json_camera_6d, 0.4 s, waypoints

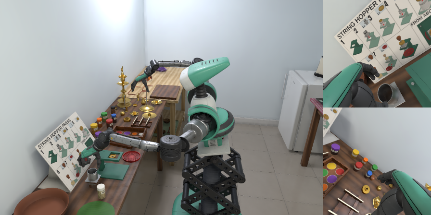R -157 -126 1962, 0 91 41, -99 -6 14, 96, tips 15 -12 123, 21 106 124, 4 106 125, -13 107 122, -28 104 102. L -369 300 1383, -2 91 42, 99 7 -13, 64, tips 15 -8 124, 24 -87 126, 6 -87 125, -10 -40 66, -21 -40 59. Base. Camera 1748, 0 -91 -41
{"right": {"position": [-0.157, -0.126, 1.962], "rotation": [-0.148, 0.403, -0.903, -0.989, -0.058, 0.137], "gripper": 0.096, "thumb": [0.015, -0.012, 0.123], "index": [0.021, 0.106, 0.124], "middle": [0.004, 0.106, 0.125], "ring": [-0.013, 0.107, 0.122], "little": [-0.028, 0.104, 0.102]}, "left": {"position": [-0.369, 0.300, 1.383], "rotation": [0.146, -0.410, 0.901, 0.989, 0.075, -0.127], "gripper": 0.064, "thumb": [0.015, -0.008, 0.124], "index": [0.024, -0.087, 0.126], "middle": [0.006, -0.087, 0.125], "ring": [-0.010, -0.040, 0.066], "little": [-0.021, -0.040, 0.059]}, "base": [0.000, 0.000, 0.000]}

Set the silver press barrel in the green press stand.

{"right": {"position": [-0.157, -0.127, 1.962], "rotation": [-0.148, 0.403, -0.903, -0.989, -0.058, 0.136], "gripper": 0.096, "thumb": [0.015, -0.012, 0.123], "index": [0.021, 0.106, 0.124], "middle": [0.004, 0.106, 0.125], "ring": [-0.013, 0.107, 0.122], "little": [-0.028, 0.104, 0.102]}, "left": {"position": [-0.367, 0.347, 1.400], "rotation": [0.145, -0.414, 0.899, 0.989, 0.079, -0.123], "gripper": 0.064, "thumb": [0.015, -0.007, 0.124], "index": [0.024, -0.087, 0.126], "middle": [0.006, -0.086, 0.125], "ring": [-0.010, -0.040, 0.067], "little": [-0.021, -0.040, 0.059]}, "base": [0.000, 0.000, 0.000]}
